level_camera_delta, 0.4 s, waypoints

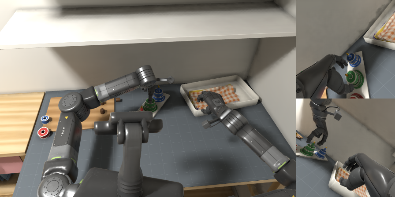R 246 748 792, -19 79 58, -24 -61 75, 30, tips 15 24 124, 21 69 125, 4 69 125, -13 70 122, -28 72 109. L 18 771 880, 0 100 0, -7 0 -100, 59, tips 15 -9 124, 24 -83 125, 6 -84 125, -10 -40 66, -21 -39 59. Base. Camera 855, 0 67 74, 100 -1 0

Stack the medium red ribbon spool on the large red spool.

R500500500500500500499t500500500i500501500m500500500r500500500l500500500 L500469500500500500501t500500500i500500500m500500500r500500500l500500500 B500500500
